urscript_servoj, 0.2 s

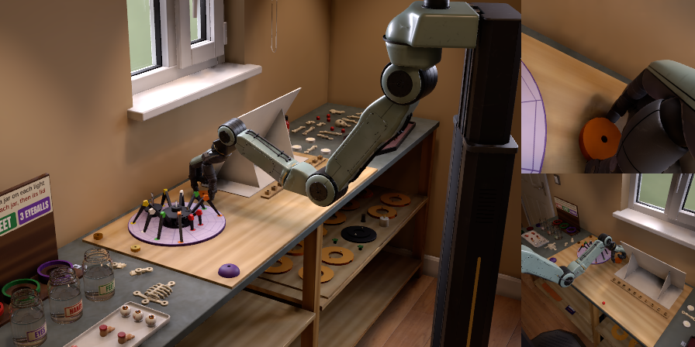R joints 28 27 86 -9 -77 13, 668 -323 28, 0 0 -100, 75 -67 0, 34, tips 19 21 149, 19 94 150, 7 53 89, -13 48 79. Torso joints 548. Base. Camera 281 1857 979, 9 -92 -37, -100 -10 1
servoj([0.4853, 0.4728, 1.5036, -0.1523, -1.3487, 0.2289])
rq_move(181)
set_thumb([0.019, 0.021, 0.149])
set_index([0.019, 0.094, 0.150])
set_middle([0.007, 0.053, 0.089])
set_ring([-0.013, 0.048, 0.079])
set_torso([0.548])
set_base([0.000, 0.000, 0.0000])

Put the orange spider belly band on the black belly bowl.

servoj([0.4853, 0.4726, 1.5027, -0.1521, -1.3497, 0.2288])
rq_move(212)
set_thumb([0.020, 0.025, 0.148])
set_index([0.020, 0.086, 0.149])
set_middle([0.008, 0.053, 0.086])
set_ring([-0.013, 0.048, 0.077])
set_base([0.000, 0.000, -0.0004])
